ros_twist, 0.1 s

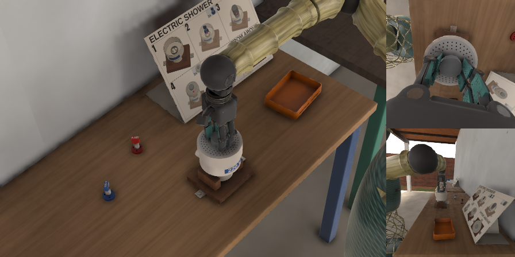R 588 96 180, 0 1 -100, 99 -12 0, 45. Camera -162 826 1388, 51 -43 -75, -69 -72 -5

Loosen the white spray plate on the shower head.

twist: {linear: {x: 0.000, y: 0.000, z: 0.000}, angular: {x: 0.00, y: 0.00, z: 0.04}}
gripper: {position: 0.058}
